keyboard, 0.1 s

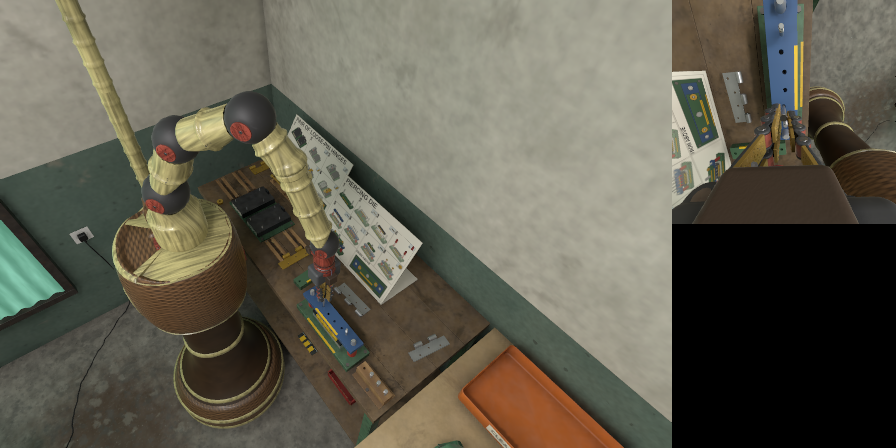R -10 1179 700, -1 100 0, -80 -1 -60, 10. Base. Camera 2173, 2 76 65, 100 -3 0

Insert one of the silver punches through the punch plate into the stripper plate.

> f2 x10
